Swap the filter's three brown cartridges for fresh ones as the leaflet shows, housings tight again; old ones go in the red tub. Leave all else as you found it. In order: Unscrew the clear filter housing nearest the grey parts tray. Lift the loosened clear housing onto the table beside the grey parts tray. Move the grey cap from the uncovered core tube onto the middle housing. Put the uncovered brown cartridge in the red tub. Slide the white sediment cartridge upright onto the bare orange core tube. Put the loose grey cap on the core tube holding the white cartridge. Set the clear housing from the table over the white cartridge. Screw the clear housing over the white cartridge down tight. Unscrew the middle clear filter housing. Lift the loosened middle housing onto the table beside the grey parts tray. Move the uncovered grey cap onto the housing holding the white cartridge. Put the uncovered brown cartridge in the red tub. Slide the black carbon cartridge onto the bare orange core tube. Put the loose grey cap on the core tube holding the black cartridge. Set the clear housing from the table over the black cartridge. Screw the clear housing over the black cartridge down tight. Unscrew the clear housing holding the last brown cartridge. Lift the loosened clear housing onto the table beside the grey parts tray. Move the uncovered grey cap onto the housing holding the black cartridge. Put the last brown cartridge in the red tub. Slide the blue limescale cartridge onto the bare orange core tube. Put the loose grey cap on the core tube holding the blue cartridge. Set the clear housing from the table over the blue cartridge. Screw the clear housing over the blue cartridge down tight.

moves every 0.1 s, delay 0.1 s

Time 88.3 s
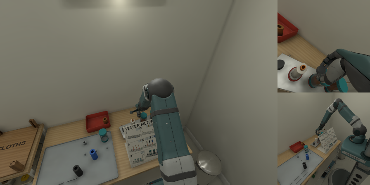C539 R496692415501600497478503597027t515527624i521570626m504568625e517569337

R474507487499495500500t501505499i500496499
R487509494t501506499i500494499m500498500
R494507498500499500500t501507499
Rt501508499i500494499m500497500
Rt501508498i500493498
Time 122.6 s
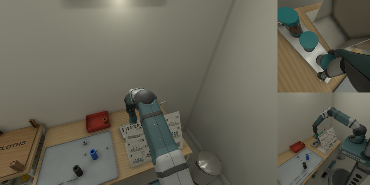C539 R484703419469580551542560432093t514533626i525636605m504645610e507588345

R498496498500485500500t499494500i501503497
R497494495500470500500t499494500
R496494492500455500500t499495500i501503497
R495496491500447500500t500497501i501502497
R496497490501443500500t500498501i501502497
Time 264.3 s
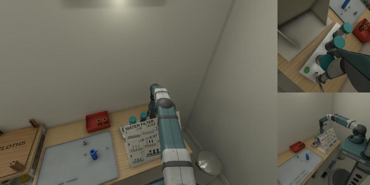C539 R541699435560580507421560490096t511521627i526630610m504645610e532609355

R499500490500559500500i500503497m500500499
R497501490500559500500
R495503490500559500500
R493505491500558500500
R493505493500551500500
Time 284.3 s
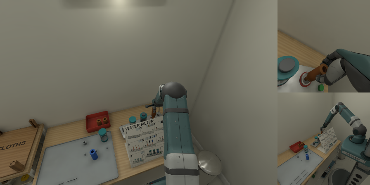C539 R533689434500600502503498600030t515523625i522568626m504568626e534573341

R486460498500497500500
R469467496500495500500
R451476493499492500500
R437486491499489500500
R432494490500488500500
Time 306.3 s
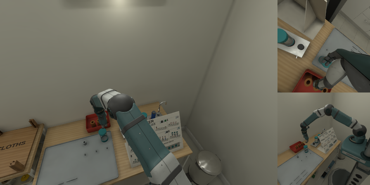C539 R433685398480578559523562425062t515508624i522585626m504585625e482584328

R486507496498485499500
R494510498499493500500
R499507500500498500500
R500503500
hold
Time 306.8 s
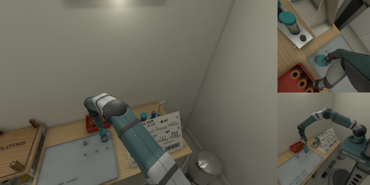C539 R427689396471580552539560430062t515508624i522585626m504585625e480588329

hold
Rt500517500i499507501m500516500
Rt500528501i500522497m500527498
Rt500527500i502526494m501527497
Ri503526491m501527493
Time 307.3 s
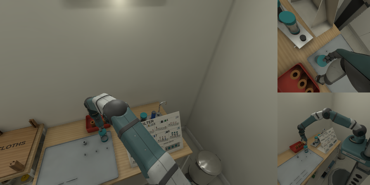C539 R427689396471580553539560430061t515531625i522605623m504610624e480588329

Rt501508499i503523488m500523491
Ri502518488m500518492
Ri501515489m500513495
Ri501509492m500509496
Rm500508496
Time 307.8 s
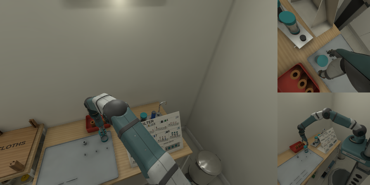C539 R427689396471580553539560430083t515539624i525635606m504639614e480588329

Rm500507496
hold
hold
R500510500t499499500i500503497
R500521500t499497500
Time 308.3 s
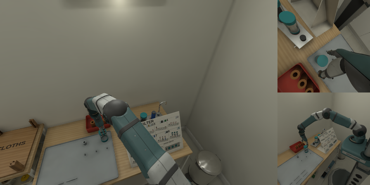C539 R427690396471580553539560430086t515539624i525633608m504646610e479588329

R500533500t499495501
R501538500t499495501
R501535500t499495501
R500528501t499495501
R500522500t499495501
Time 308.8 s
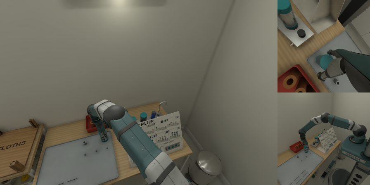C539 R427707396471580553539560430093t514532626i525633608m504646610e477599332

R500516500t499495501
R500509500t499496500
Rt499496500
hold
Rt500498501
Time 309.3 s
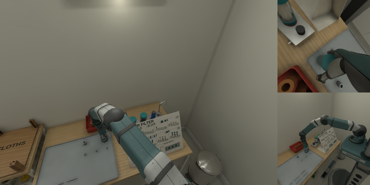C539 R427712396471580553539560430096t512525626i525633608m504646610e477603332

Rt500494501i499498502m500495504
Rt500494500i498493505m500492506
Rt500494500i499493505m500492506
Rt502505501i499494504m500493505
Rt504514500m500495503
Rt502516499i500497502m500496502
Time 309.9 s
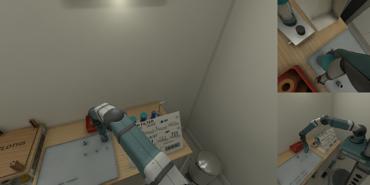C539 R427711396471580553539560430094t514522628i523625614m504636617e477603332

Rt501516497i500497502m500497501
Rt500511498i500497502m500497501
Ri499497502m500497501
Rt501507498i499497502m500497501
Rt502510497
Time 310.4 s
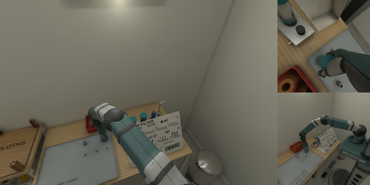C539 R427711396471580553539560430072t515540626i523623616m504630619e477603332

Rt502511496
hold
R500498500i500497502
R500489500t500508497m500498501
R501477501i500496503
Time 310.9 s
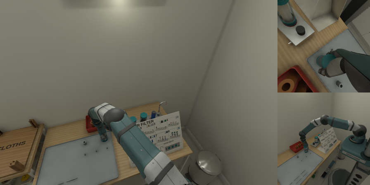C539 R427710396471580553539560430068t516544624i523625614m504629620e477601332

R506467502500501500500
R513462505500503500500
R527462512500506500500
R542464519500508500500
R551466522500509500500
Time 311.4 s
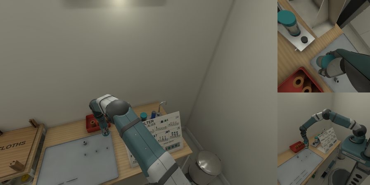C539 R438692401475580555533560428068t515543624i523624615m504628620e484587332

R554466523500510500500
R553466523499511500500
R553468523499511500500
R556473524499511500500
R558480525500512500500
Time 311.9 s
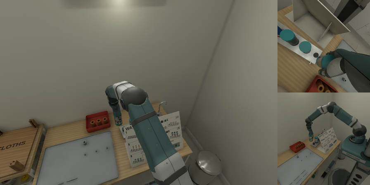C539 R466676413485580558520560423067t515543624i523624615m504628620e500575334

R560489526500512500500
R561495526500513500500
R561499526500513500500
R561500526500512500500
R561500526500512500500
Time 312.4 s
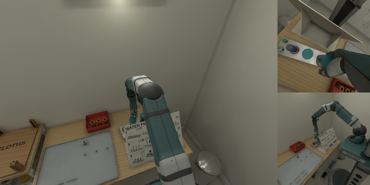C539 R497673426498580560502560420067t515543624i523624615m504628620e514576340

R561500526500512500500
R562500525500512500500
R560500525500511500500
R551501522500509500500
R540503517501507500500
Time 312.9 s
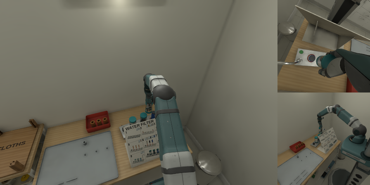C539 R528673439510580559487560421067t515543624i523624615m504628620e528586348

R524506510501505500500
R512507504
R504505502
hold
hold
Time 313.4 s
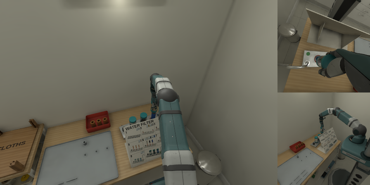C539 R535675442513580559483560422067t515543624i523624615m504628620e531590350

hold
hold
R500511498497500500500
R500523497495500500500
R500537498
R500543499
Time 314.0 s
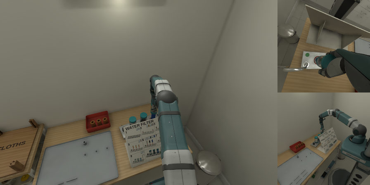C539 R535684441513582555483557419067t515543624i523624615m504628620e531597352

R500544499
R500539500
R500529500
R501519499500503500500
R503509498500517499500
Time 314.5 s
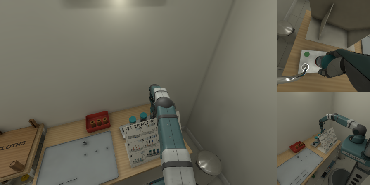C539 R535701441514582555482557420067t515543624i523624615m504628620e531608354

R505504497500534499500
R505502494501548498500
R506502492502557498500
R505501490503561498500t500510497m500501500
R503501489503563498500t498510496m500501499
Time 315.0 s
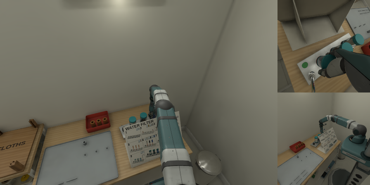C539 R540702437552581528431559458069t515542624i524623616m504628620e531612355

R501502488502563499500t498511496m500501499
R499502488502563499500t498511496
R496502489501562499500m500499501
R494502491501562500500t501511497m500497502
R492502493501563500500
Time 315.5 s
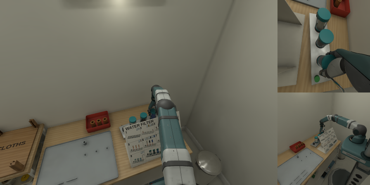C539 R539702429551580467433560543070t512542624i524624615m504630619e533610355

R491502494500563500500
R490502496499563500500
R490502499499563500500
R491501501499563500500
R491501503499563500500
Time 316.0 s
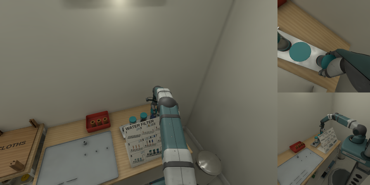C539 R532702427494581441508559580070t513541625i525623616m505629620e534605354

R492501505499563501500
R494501507499563501500
R496501509499564501500
R498501510499564501500
R500501510498563501500
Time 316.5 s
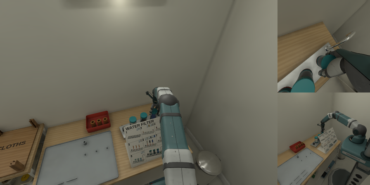C539 R526702432444580479574560531070t513541625i525623616m504629620e534600353

R503501510498563501500
R505501509499563501500
R507501508499563501500
R509502507499563501500
R509502505499561500500
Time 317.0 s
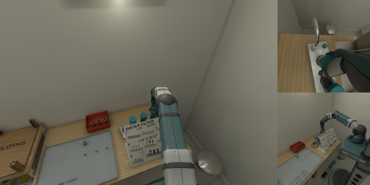C539 R528702439455580540560560448070t513541625i524623616m504629620e532601353

R509501503500554500500
R508501501500543500500
R505501499500525500500
hold
R500501498501502500500
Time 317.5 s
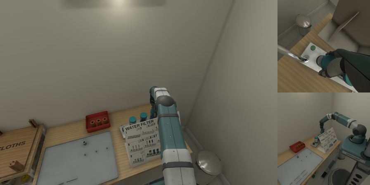C539 R532702441486580558519560422070t512541625i524623616m504629620e531603353

R500501498
hold
Rt498489502i501504497m500507496
Rt497483502i502503498m500508495
Rt496483502i503503498m500508495
Rt498489501i502503498m500507495
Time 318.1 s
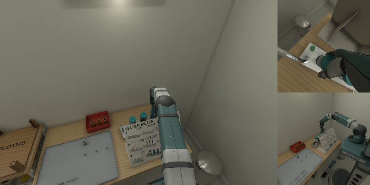C539 R532703441486580558519560422086t510529627i525624615m504635616e531603353

Rt502505500i500503498
Rt503506500i499503498m500504498
Rt503503500i499503498m500502499
Rt501497501i499503498m500502499
Rt500495500i499503497m500503498
